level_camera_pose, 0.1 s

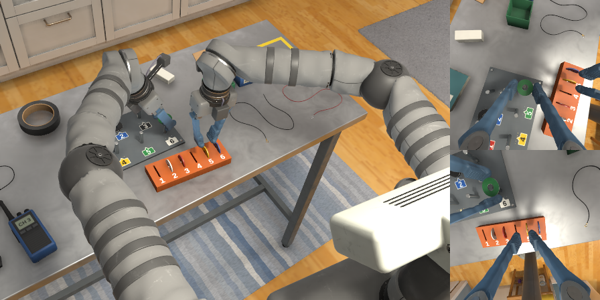R 43 919 768, -6 100 1, 87 4 50, 18. L -66 938 840, 33 90 29, 65 0 -76, 35. Camera 1005, 8 78 62, 100 -10 0
R511730442494600501587504550018 L483734460533590529565500424035

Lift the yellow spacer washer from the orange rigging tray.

R512732443498600503587500550018 L483736461532590528566500425000
